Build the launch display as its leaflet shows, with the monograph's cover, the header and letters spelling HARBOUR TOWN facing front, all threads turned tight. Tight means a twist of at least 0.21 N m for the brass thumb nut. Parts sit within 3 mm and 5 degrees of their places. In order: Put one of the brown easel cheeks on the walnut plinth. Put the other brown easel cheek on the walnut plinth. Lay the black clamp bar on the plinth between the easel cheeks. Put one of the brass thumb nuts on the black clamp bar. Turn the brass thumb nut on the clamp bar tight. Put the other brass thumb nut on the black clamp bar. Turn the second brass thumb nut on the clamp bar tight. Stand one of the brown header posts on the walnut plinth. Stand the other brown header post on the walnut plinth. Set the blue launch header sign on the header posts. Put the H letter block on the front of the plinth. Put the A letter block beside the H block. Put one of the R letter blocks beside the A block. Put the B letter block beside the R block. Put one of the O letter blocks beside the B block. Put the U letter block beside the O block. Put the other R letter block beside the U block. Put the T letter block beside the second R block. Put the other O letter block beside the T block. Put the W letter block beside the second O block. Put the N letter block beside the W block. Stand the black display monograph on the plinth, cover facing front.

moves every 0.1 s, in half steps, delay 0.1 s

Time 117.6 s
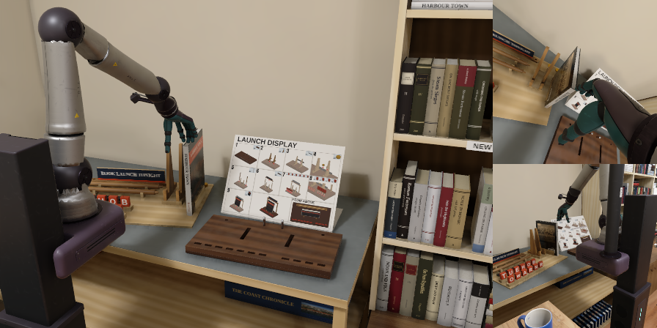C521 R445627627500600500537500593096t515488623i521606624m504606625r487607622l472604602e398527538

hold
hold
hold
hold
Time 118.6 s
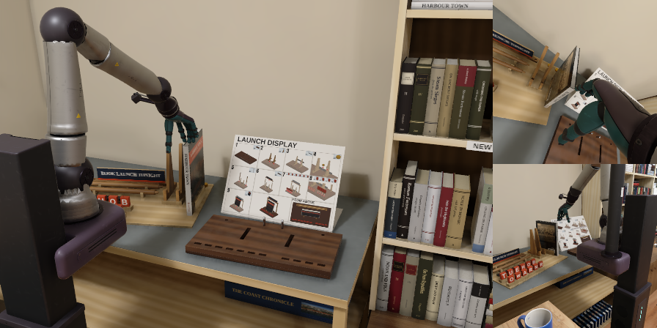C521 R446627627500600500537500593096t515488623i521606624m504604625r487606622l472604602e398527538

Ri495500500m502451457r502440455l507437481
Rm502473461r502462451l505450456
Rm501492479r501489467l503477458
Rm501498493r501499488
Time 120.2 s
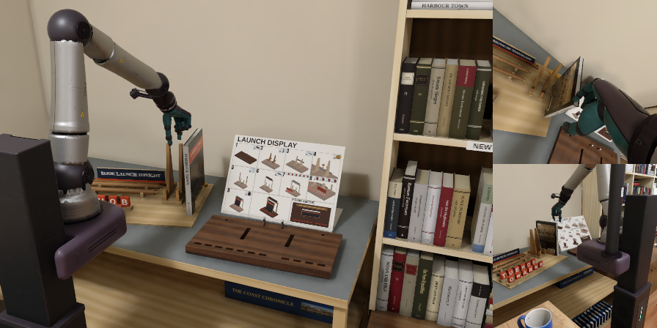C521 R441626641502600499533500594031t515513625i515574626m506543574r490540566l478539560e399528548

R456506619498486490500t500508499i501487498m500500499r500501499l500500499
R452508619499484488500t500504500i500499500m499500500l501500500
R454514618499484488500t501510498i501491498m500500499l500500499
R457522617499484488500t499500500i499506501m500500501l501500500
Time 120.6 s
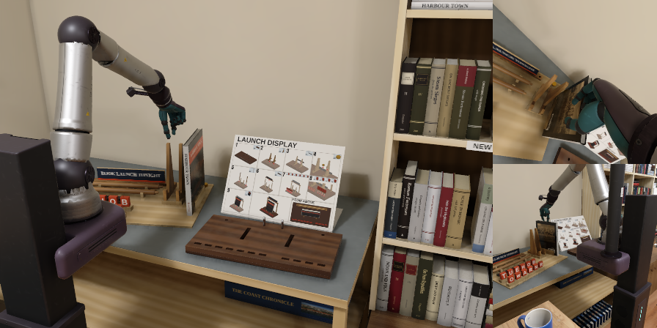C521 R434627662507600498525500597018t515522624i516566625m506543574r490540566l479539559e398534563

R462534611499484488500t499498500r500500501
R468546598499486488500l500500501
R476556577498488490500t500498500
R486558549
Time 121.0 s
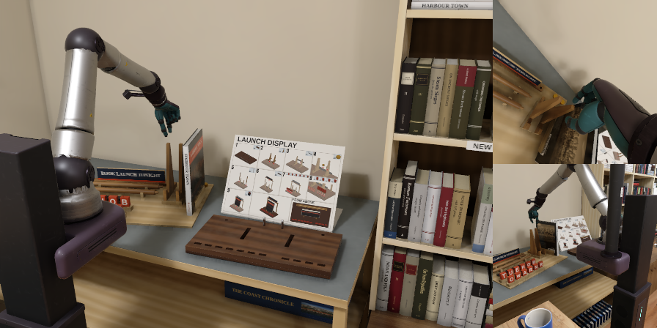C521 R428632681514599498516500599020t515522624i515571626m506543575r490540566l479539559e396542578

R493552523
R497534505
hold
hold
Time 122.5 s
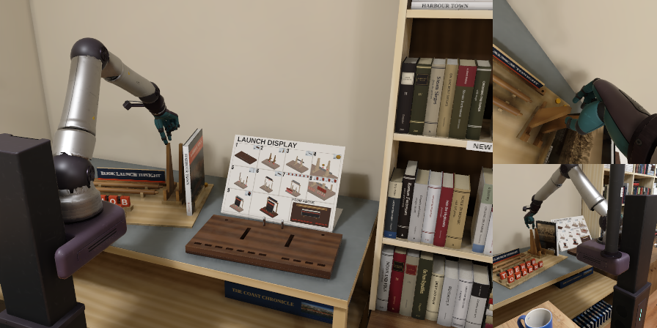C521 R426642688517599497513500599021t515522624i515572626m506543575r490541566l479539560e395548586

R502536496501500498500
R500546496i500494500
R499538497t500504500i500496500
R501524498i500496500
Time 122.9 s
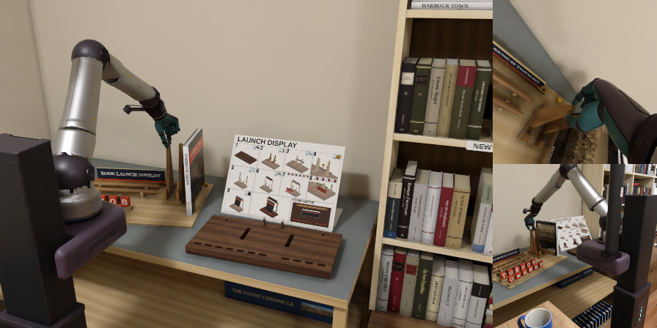C521 R426647688518598497513500599013t515526624i515566625m506543575r490541566l479539560e395550588

Rt500503500i500495500
R502504496t500504500i500495500
Rt500504500i500501500
Rt500503500i501496499
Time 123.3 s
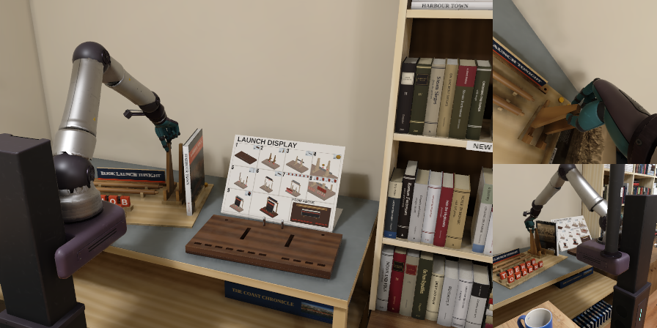C521 R426650688518598498513500599008t515529624i515562626m506543575r490541566l479539560e395551589

Rt501509497i502488496m500500497r500500498l500500498
Rt501516495i503480493r500500497l501500497
Rt502518493i503479492m500500497
R502496496t502519494m500500497r500500497l501501497
R502492496m500500497r500500497
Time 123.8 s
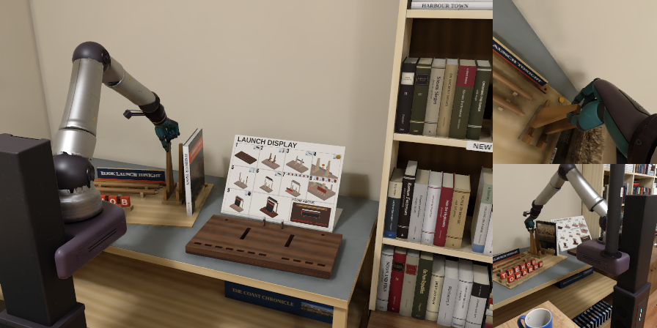C521 R426650688518598498513500599006t515531624i515561625m506544572r490540564l479539557e395551589

R502484496m500500497r500500497l500500498
R501474498m500500497r500500497l500500498
R501458498
R502442496m500500497r500500497l500501498
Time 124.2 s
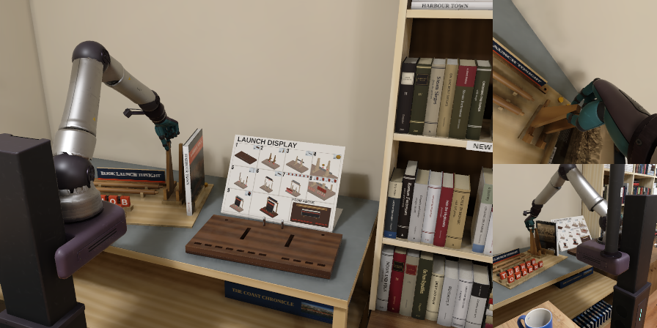C521 R426648688518598498513500599006t515531624i516560625m506544568r490540561l479540555e395551588

R503420495
R503402495m500500497r500501498l500501498
R502386492
R501376489
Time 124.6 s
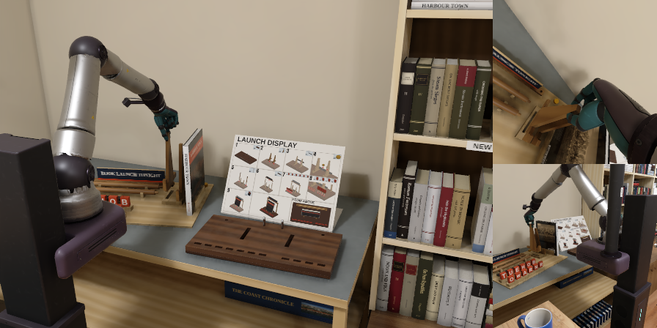C521 R426637687518598498513500599006t515531624i516560625m507544565r490541558l479541553e395547584

R502366486500502500500m500501498r499501499l500501499
R503362479
R505362471
R508364464500502500500r500501499
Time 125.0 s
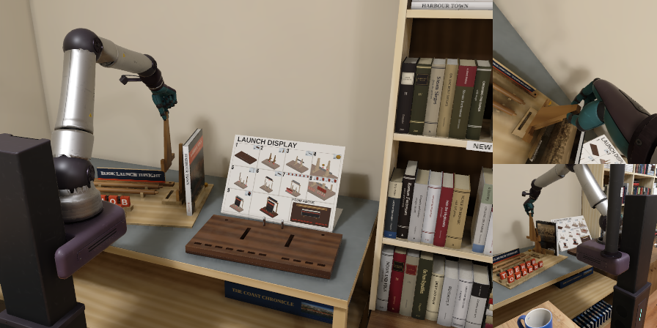C521 R426615686518598498513500599007t515531624i516560625m507545563r490542557l478542551e394541576

R513368455
R517376446499504502500
R525388434
R534402425500504500500
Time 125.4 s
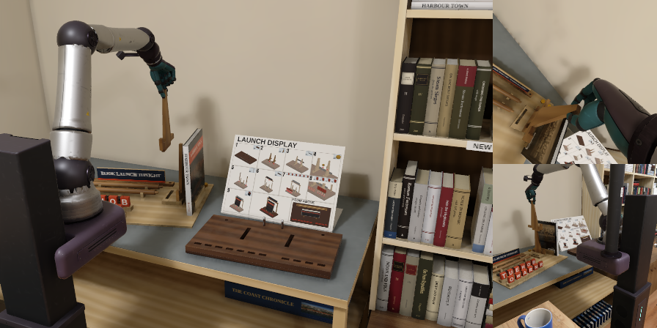C521 R428593679518598498515500599007t515531624i516560625m507545563r490543556l478542551e395535567

R551418418500504500500
R560436418500506500500
R547460438
hold
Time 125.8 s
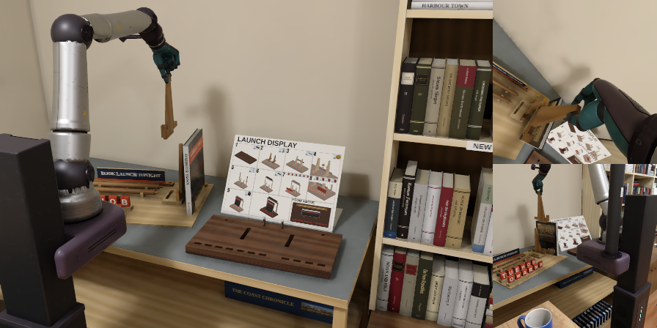C521 R435579667518598498517499598007t515531624i516560625m507545563r490543556l478542551e396531557

R508494488
hold
hold
hold
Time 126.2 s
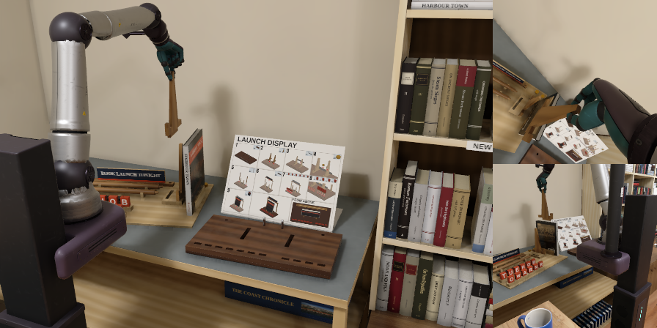C521 R438577663517598497518500598007t515531624i516560625m507545563r490543556l478542551e396530554

hold
R536494471500502500500
R571490445500504500500
R603494425500506500500
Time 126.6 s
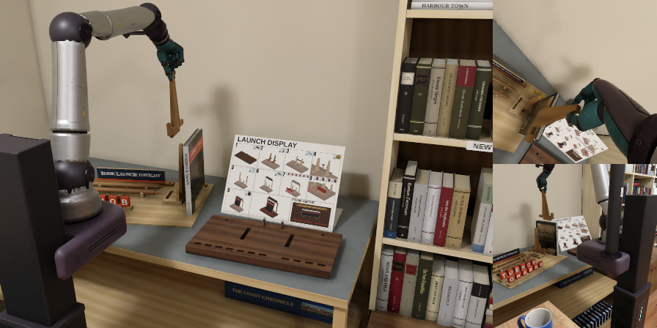C521 R439576662517598497518500598007t515531624i516560625m507545563r490543556l478542551e396530554

R615502422500506500500
R619514428500506500500e517500493
R621524432500506500500e519502502
R621532434500506500500
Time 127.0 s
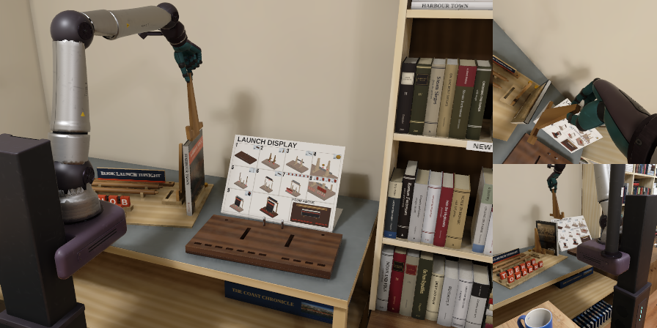C521 R457576650517598496522500598007t515531624i516560625m507545563r490543556l478542551e399529549

R620538431500506500500
R618544430500506500500
R614548428
R612554429500504500500i503481493r500501500
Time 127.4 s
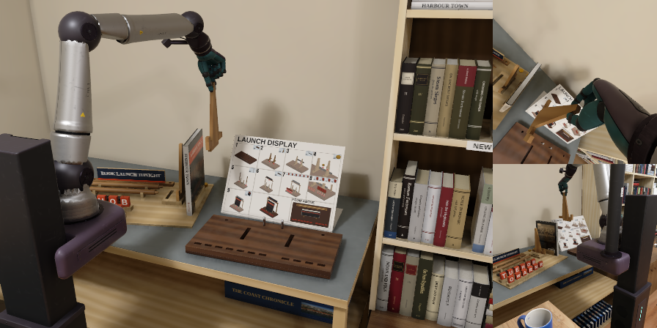C521 R478583639517598496525500597007t515531624i516560625m507545563r490543556l478542551e404530551

R608560428500504500500
R604564426500504500500
R601566424501504498500
R596570424501504498500t503520493
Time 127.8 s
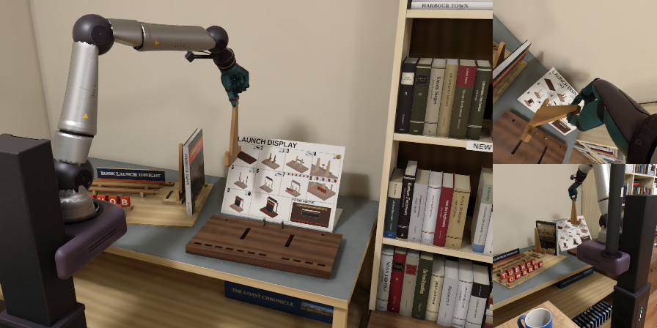C521 R496593628516599495527500596007t515531624i516560625m507545563r490543556l478542551e412532553

R594574425501504498500
R592578424500504500500
R590580423500504500500
R585582425
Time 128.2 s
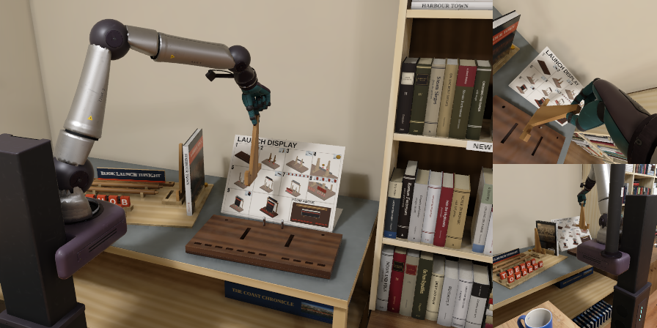C521 R513605616517598495529500596007t516531624i515560625m507545563r490543556l478542551e422535554

R581584428500504500500
R577588433
R571588436e571542501
R560588444501502498500
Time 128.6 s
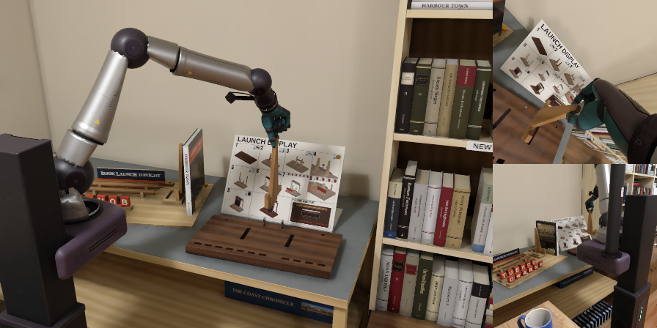C521 R527620604516599495531500595007t516531624i515560625m507545563r490543556l478542551e434540553

R549584453
R537574465
R526562473
R517546484
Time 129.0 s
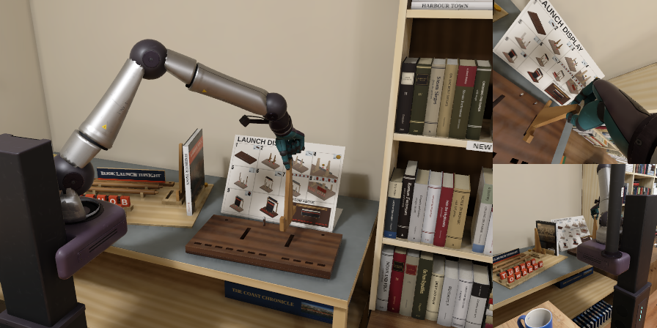C521 R537635596517598495532500595007t516531624i515560625m507545563r490543556l478542551e444547553

R508532488500502500500
R503520495
R499510497t501519493
hold
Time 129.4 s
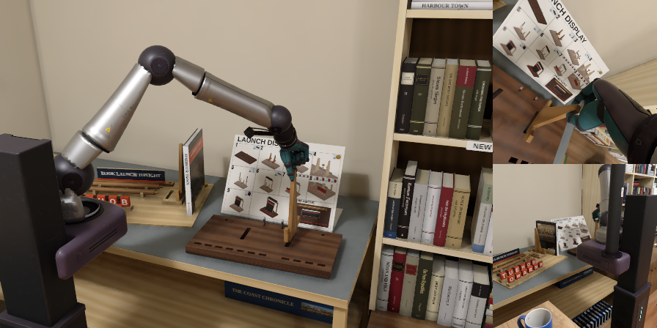C521 R539642593516598495532500595007t516531624i515560625m507545563r490543556l478542551e448550552

R496500498
hold
hold
hold
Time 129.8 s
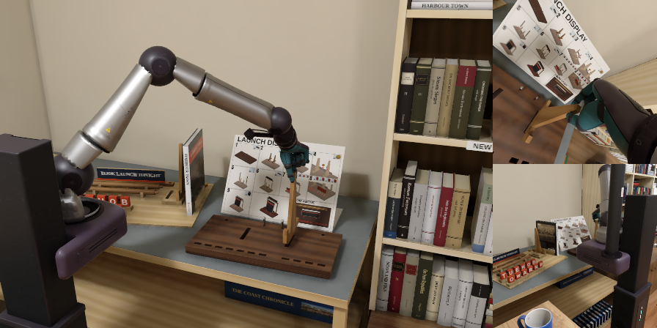C521 R539642593516599495533500595007t516531624i515560625m507545563r490543556l478542551e449550552

hold
hold
R496498500
R494498499
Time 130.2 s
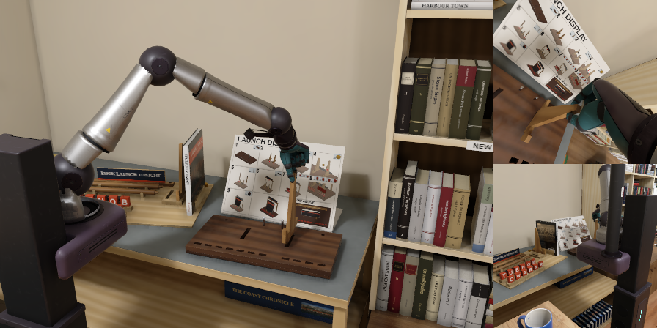C521 R539642593516598495533500595007t516531624i515560625m507545563r490543556l478542551e449550552

hold
hold
hold
Rt500519494l501499502
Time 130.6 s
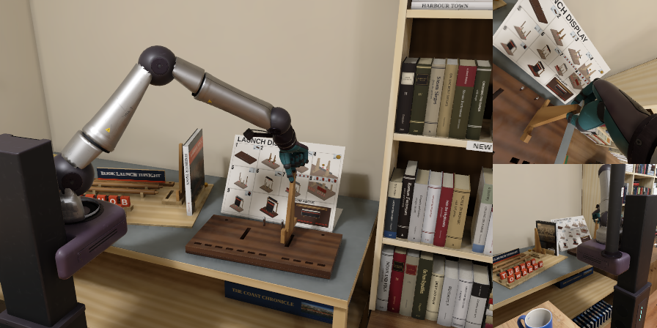C521 R539643593516598495533500595007t516531624i515560625m507545563r490543556l478542551e448550552

hold
Rl501499501
Rt502520494l501498501
Rt502520493
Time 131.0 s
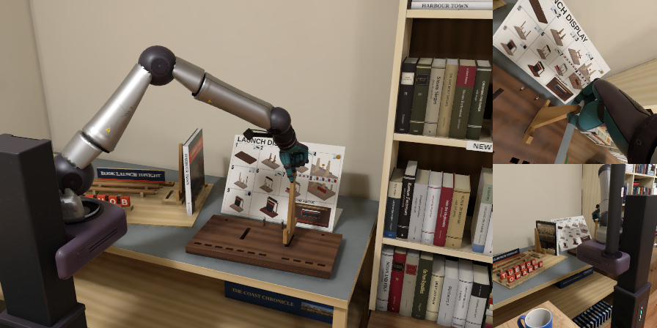C521 R539642593516598495533500595007t515531624i516560625m507545563r490543556l479541552e448550552

hold
hold
hold
hold
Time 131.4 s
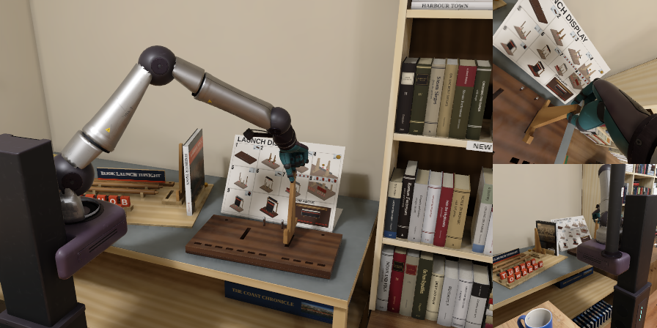C521 R539642593516598495533500595006t515531624i515560625m507545563r490543556l479539553e448550552

R497498501
R498500504497502501500
R497504505
R496506503497502501500
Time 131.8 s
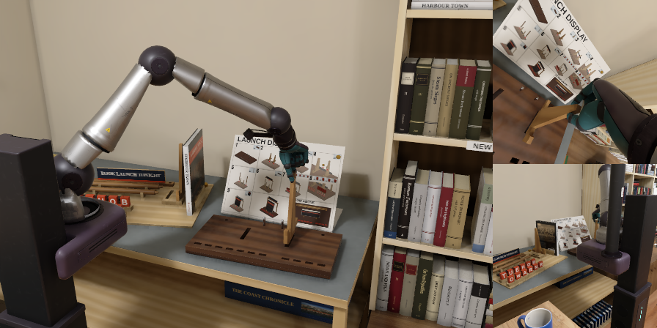C521 R539643594516598494533500594006t515531624i515560625m507545563r490543556l479539553e448550552

R497510501
R496510498
R496512498
R496512498
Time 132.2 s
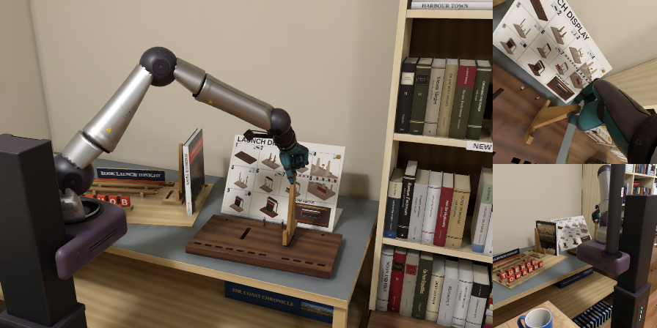C521 R539644594516598493534501594006t515531624i515560625m507545563r490543556l479539553e449551553

R498512499
R498512499
R498512499
R498510499
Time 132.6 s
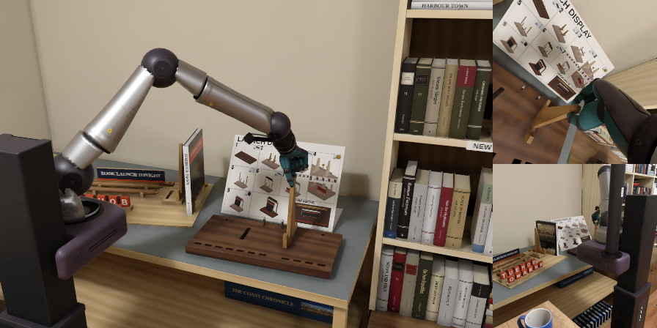C521 R539647594516599493534501594006t515531624i515560625m507545563r490543556l479539553e450552553

R498508499
hold
hold
R496500498t501515495i502485495l500499501
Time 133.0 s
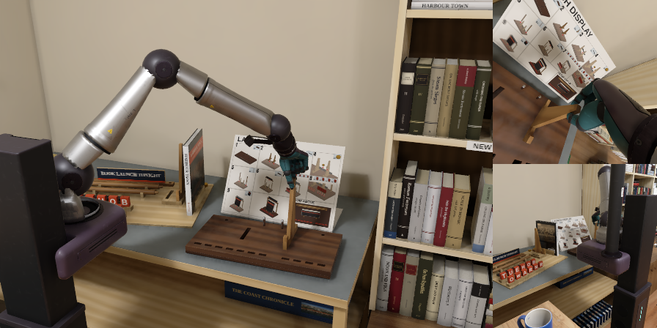C521 R539648594516598493534501594007t515531624i515560625m507545563r490543556l479539553e450553553

Rt501505499i501495499
R496498498t500499500i500501500l500501500
R498494499t500497500i500503500l500501500
R498476499t500495500i500505500
R498452499t500490500i499511500m500499505r500498503l500500502
R490430506t500494500i499509500m500499504r500499503l501500504
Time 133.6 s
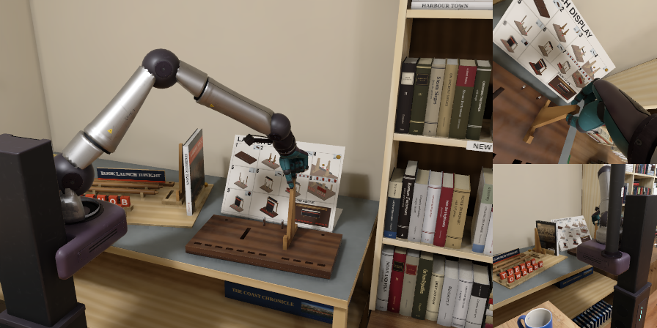C521 R539647594516599493534501594013t514526624i515565626m507545563r490543556l478540553e450552553

R479420516500498500500m500499508r500498506
R456422541500496500500i500501500m500499507r500499503l501500504
R435430562500494500500m500500506l500500502
R415446581500492500500m500500502r500500502l500500502e432464525
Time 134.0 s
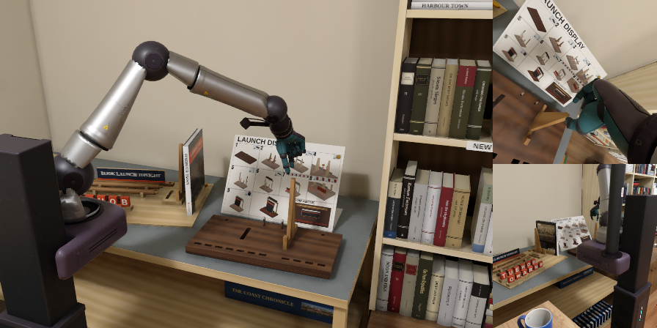C521 R535634598516598493532501595021t514521624i515572626m507543572r490541562l479539558e444548554

R407456588500492500500m500501502
R400466592500492500500r500500502
R399472591500494500500r500500502
R396476592500494500500
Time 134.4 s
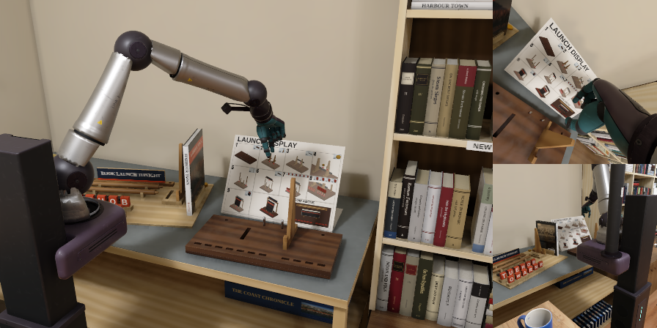C521 R520627613516598494528501596022t514521624i515572626m507544574r490541564l479539559e433542557

R394480591r500500502
R394482591500494500500r500499501
R394484591r500499501
R394484591502494501500
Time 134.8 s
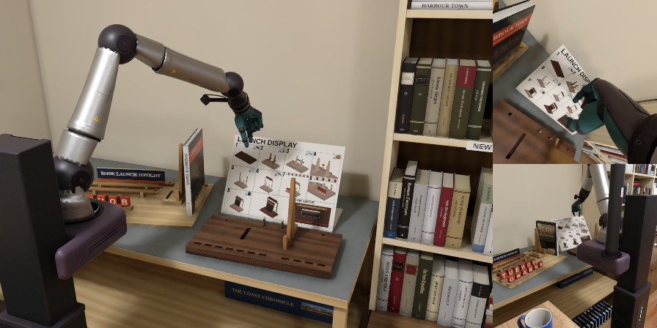C521 R502624629517598494525501597022t514521624i515572626m507544574r490540566l479539559e423538560

R395486589
R395488589502494501500
R395490589e448500530
R394492591501494498500
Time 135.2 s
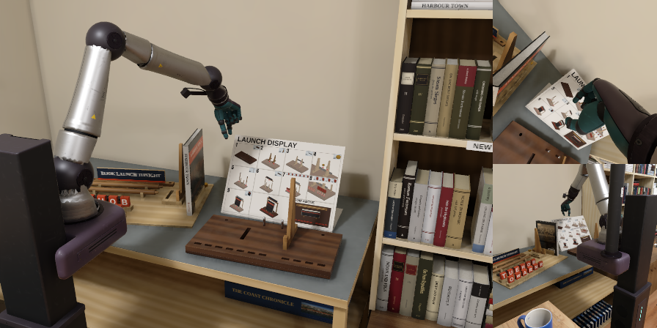C521 R485622645516599495522501597022t514521624i515572626m507544574r490540566l479539559e414536563

R394496591
R394502591500494500500
R397508590500494500500
R397516590502494501500
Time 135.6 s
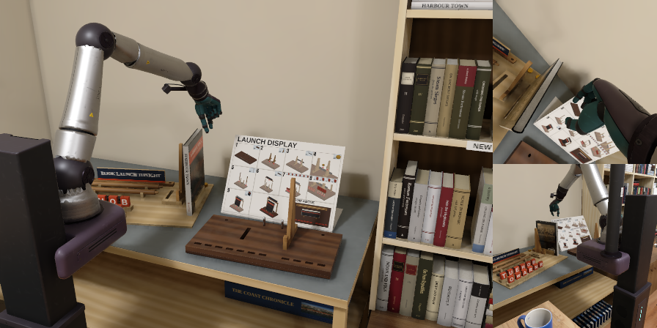C521 R467622661517598496520501598022t514521624i515572626m507544574r490540566l479539559e406537569

R399522589502494501500
R401534586502494501500
R405546583500492500500
R416562573
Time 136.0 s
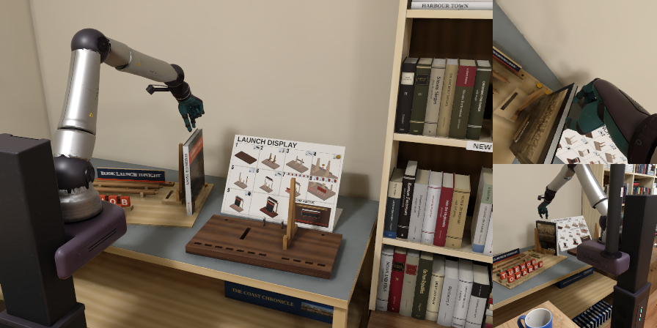C521 R450626676517599497516501599022t514521624i515572626m507544574r490540566l479539559e399542577

R433572561503494499500
R457572539e483540545
R478566518502498501500
R492542503
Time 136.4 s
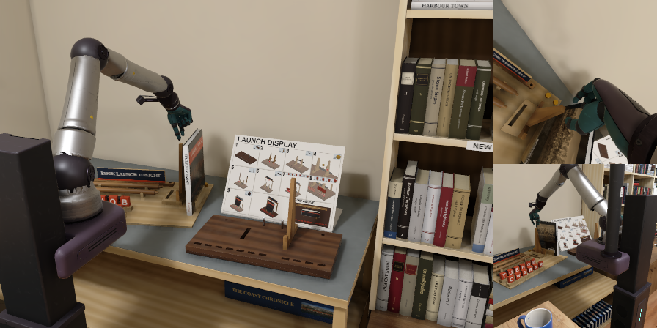C521 R439638686517598498513500599022t514521624i515572626m507544574r490540566l479539559e395549586

R499522497
hold
hold
hold
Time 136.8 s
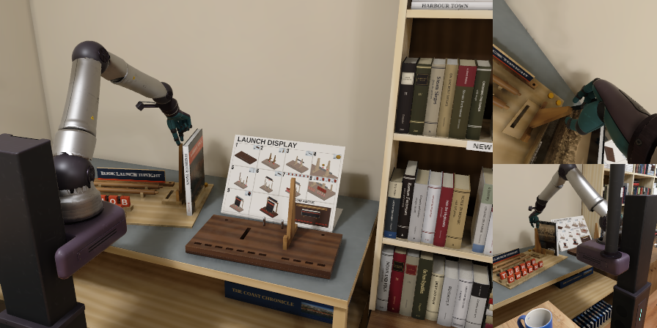C521 R438642686517599498513500599022t514521624i515572626m507544574r490540566l479539559e395551588

hold
hold
hold
R504498495
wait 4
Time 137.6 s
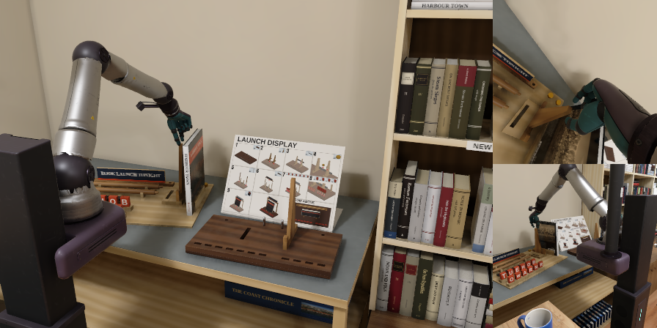C521 R439642686517599498513500599022t514521624i515572626m507544574r490540566l479539559e395551588

R504516497t500505500i500494500
R504532497501500498500
R504540497i500493499
R501534498t500504500i500493499
R502522496
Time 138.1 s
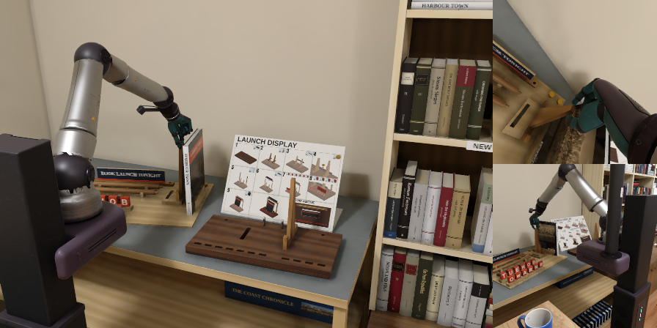C521 R439647686518598498513500599014t515526624i515566626m507544574r490540566l479539559e396552590

R502512496t500504500i500496500
R502504496t500504500i500497500
Ri500502500
Rt501503499i501497499
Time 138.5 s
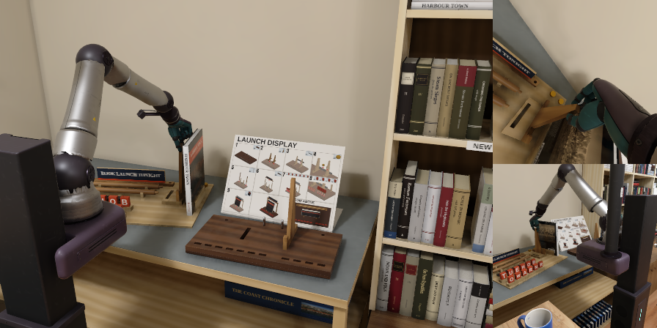C521 R439650686518598498513500599008t515530624i515562625m507544574r490540566l479539559e396553591

Rt502510497i502489496m500500498r500500498l500500498
Rt502516495i503481494m500500497r500500497
Rt502518494i503481493l501500497
R502496496m500500497r500500497
R502494496m500500497r500500497l501501498
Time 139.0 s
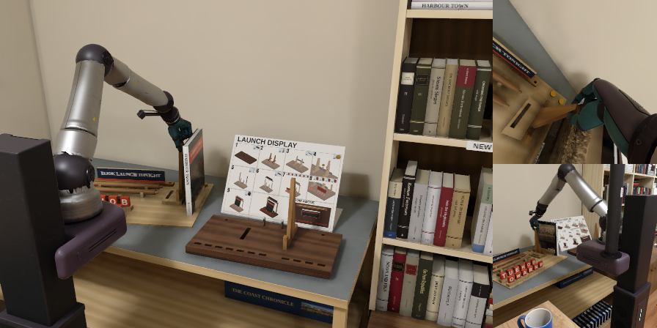C521 R439650686518598498513500599006t515531624i516560625m507544572r490540563l479539557e396553591

R502486496m500500497r500500497l501500498
R501474498m500500497r500500497l500500498
R501458498
R500442496m500500497r500501497l500500498
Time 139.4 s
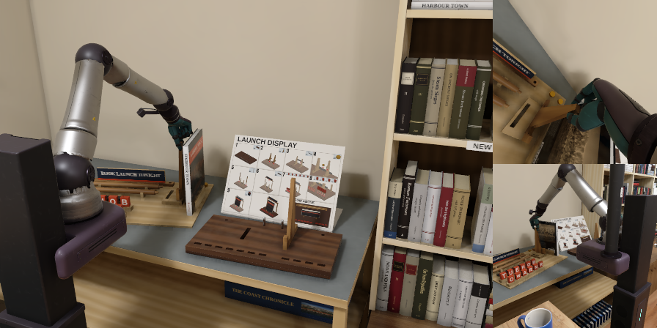C521 R439647686518598498513500599006t515531624i516560625m507544568r491540560l479540554e396553590

R501422494
R502402492m500500497l500501498
R503388490
R504376487500502500500m500501497r499501499
